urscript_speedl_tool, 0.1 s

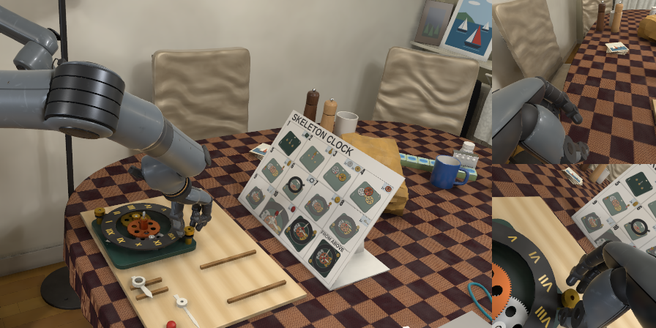R -60 668 987, 2 100 -1, 63 0 78, 31, tips 17 24 123, 26 71 125, 6 70 125, -13 40 67. L -366 561 1308, 45 84 -29, -40 -10 -91, 13, tips 16 -26 123, 25 -67 125, 6 -43 74, -13 -40 67. Base. Camera 736, 5 44 90, 99 -11 0

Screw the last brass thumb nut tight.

speedl(in_tool([0.000, 0.000, 0.000, 0.00, 0.00, 0.00]), a=5) # right
rq_move(177) # right
set_thumb([0.000, 0.000, 0.000]) # right
set_index([-0.003, -0.025, -0.005]) # right
set_middle([0.000, -0.022, 0.008]) # right
set_ring([0.000, 0.000, 0.000]) # right
speedl(in_tool([0.000, 0.000, 0.000, 0.00, 0.00, 0.00]), a=5) # left
rq_move(219) # left
set_thumb([0.000, 0.000, 0.000]) # left
set_index([0.000, 0.000, 0.000]) # left
set_middle([0.000, 0.000, 0.000]) # left
set_ring([0.000, 0.000, 0.000]) # left
set_base([0.000, 0.000, 0.00])
